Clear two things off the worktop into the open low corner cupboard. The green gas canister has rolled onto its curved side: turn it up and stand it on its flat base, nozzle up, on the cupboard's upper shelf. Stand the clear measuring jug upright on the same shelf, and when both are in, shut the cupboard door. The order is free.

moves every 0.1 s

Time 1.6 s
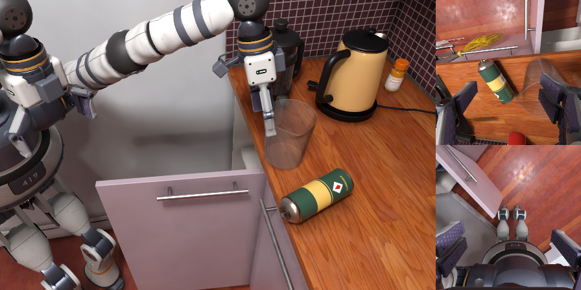C545 R429611368500600500444500417120e384579324 L529617384522596482495520598092e457593408

L517515466491481496500
L515516470491481497500
L513518474492481497500
L512521479493482498500
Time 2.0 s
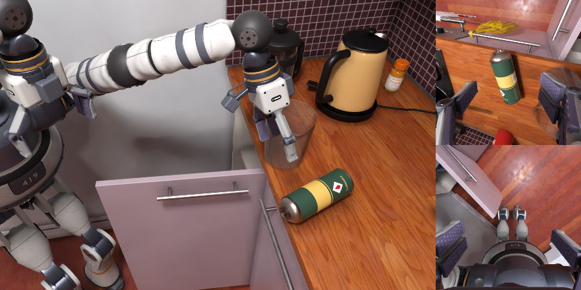C545 R429611368500600500444500417120e384579324 L534625372530593478470531590092e458598404

L511525482493482499500
L510527485494485499500
L509529489496489499500
L507521493498493499500
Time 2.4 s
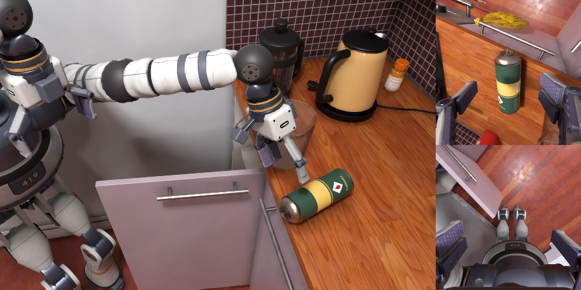C545 R429611368500600500444500417120e384579324 L538636367535591478454537580092e456602397

L503510497
hold
hold
hold
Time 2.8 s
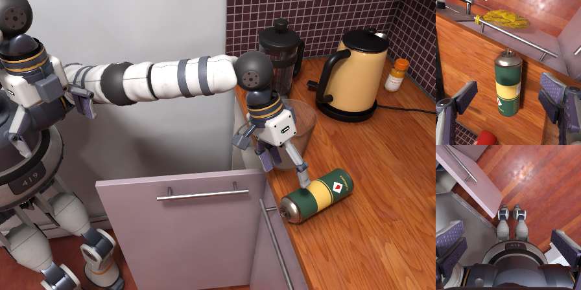C545 R429611368500600500444500417120e384579324 L539637366536591478453538580092e455603396

L506514496501500499500e503512496
L511528493501499498500
L514536491
L514533491501500499500
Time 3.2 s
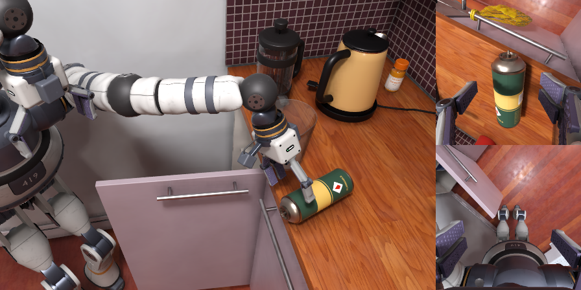C545 R429611368500600500444500417120e384579324 L543647364537590480452538580092e457609394

L512529493
L511524495
L509519495
L507515496
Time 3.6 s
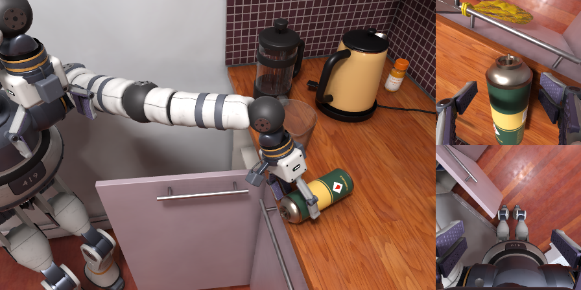C545 R429611368500600500444500417120e384579324 L547657361537591480453537580092e463616398

L504509498
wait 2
L500500500500500500460
L500500500500500500460
L500500500500500500460
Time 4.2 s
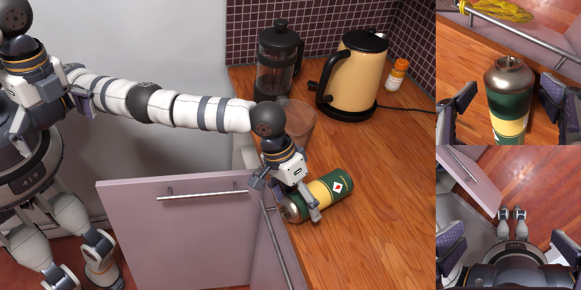C545 R429611368500600500444500417120e384579324 L547658361538591480453537580092e465618399

hold
hold
L500500500500500500460
L500500500500500500460
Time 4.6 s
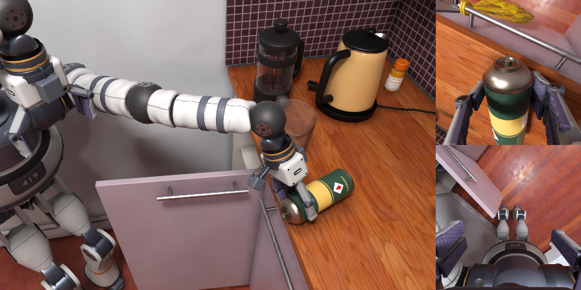C545 R429611368500600500444500417120e384579324 L547658361538590480453537580064e465618399

L500500500500500500490
L499499501500500500490
L496490502500500500490
L493479503
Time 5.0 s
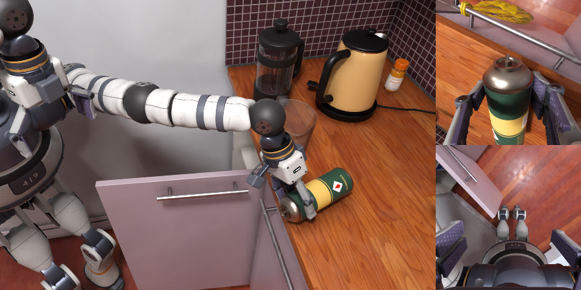C545 R429611368500600500444500417120e384579324 L547656361537591480453537580064e464617398

L490471503
L489471504
L493481502
hold
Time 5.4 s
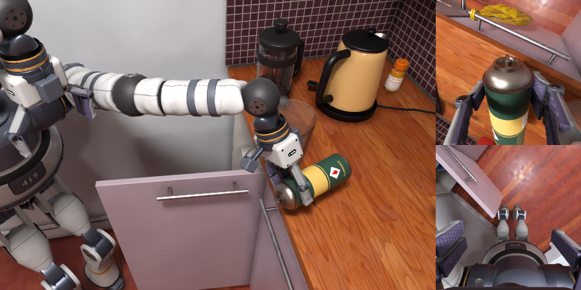C545 R429611368500600500444500417120e384579324 L543647363537591480453537580064e459610396

L500499500
L500499500
L500498499500500499500
L496496499498500501500
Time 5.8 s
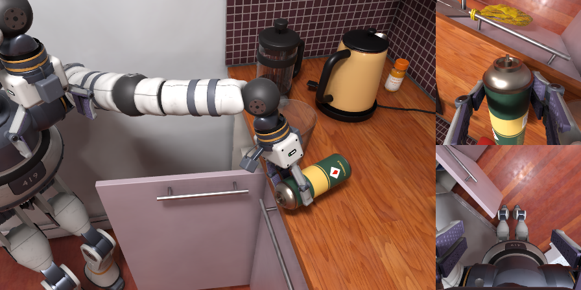C545 R429611368500600500444500417120e384579324 L543647362537591480453537580064e459610396

L488492499494500505500
L480488499491500510500
L475485499489501513500
L474484500487501514500
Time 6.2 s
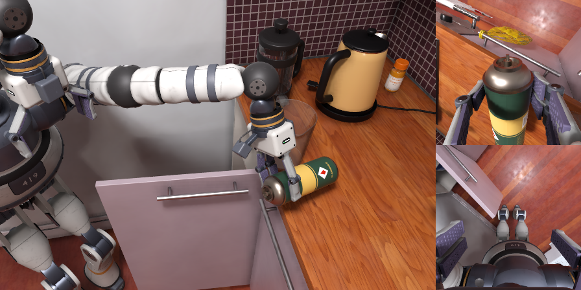C545 R429611368500600500444500417120e384579324 L535642362523591466447541575064e458605397

L473484500486500515500e497488504
L472485502487499515500e495489502
L472486504487499515500e493486503
L471487508486498515500
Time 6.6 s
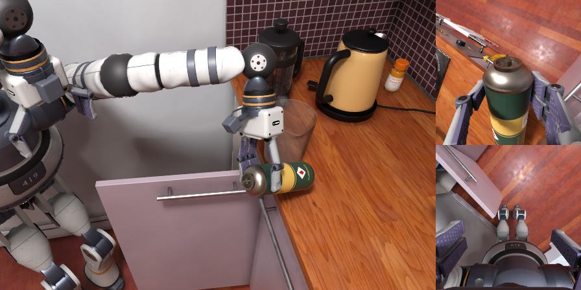C545 R429611368500600500444500417120e384579324 L524637363505586449438543565064e455600398

L471488512487497514500
L471491517487495514500
L472494523488494514500
L473499532489491514500
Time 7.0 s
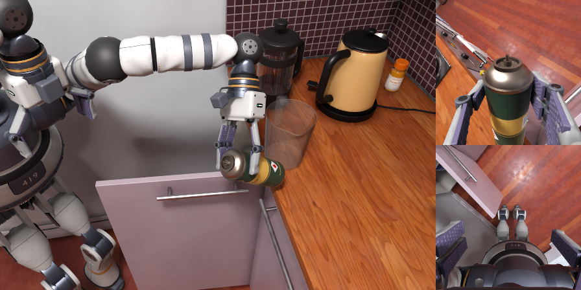C545 R429611368500600500444500417120e384579324 L513634371494574433425541552064e450592399

L475503540490488513500e491486506
L478508546492486511500
L481513551494485510500
L484517554495484509500
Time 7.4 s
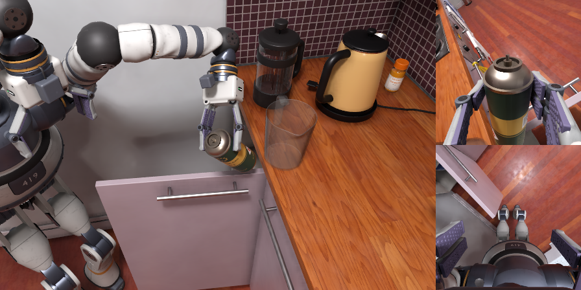C545 R429611368500600500444500417120e384579324 L504638390499565424411533530064e446586403

L487521555496483508500e509496517
L490524554497483507500e513500517
L493527553497482507500e517502521
L496530551497481506500e520504525
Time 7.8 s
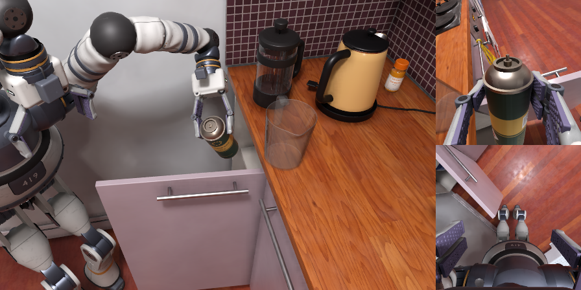C545 R429611368500600500444500417120e384579324 L501648411512560421403526505064e451585410

L498534550497481505500e523508527
L501536548497481504500e525512530
L503539545496480504500e526516532
L505541540495480503500e526521533
